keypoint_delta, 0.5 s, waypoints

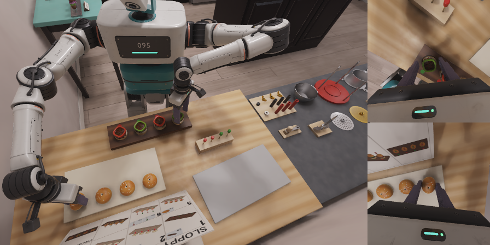R -343 693 105, -1 100 0, -100 -1 4, 47. L 23 661 470, 2 100 -2, -46 -1 -89, 67. Base. Camera 736, 4 84 54, 100 -5 0

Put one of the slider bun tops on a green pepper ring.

R570460580496500501504500499 L589473478528493507516495421 B500500500
